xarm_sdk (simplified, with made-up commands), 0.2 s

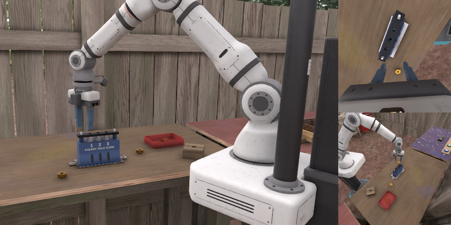R 627 183 159, -1 0 -100, -100 -8 1, 47. Base. Camera -349 886 469, 63 -75 -21, -76 -65 3
arm.set_servo_cartesian([626.5, 182.7, 158.7, 179.6, -0.2, -85.2])
arm.set_gripper_position(360)
base.move(0.0, 0.0, 0.0)

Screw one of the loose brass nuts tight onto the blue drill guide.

arm.set_servo_cartesian([621.8, 208.7, 152.5, 179.4, 0.3, -75.5])
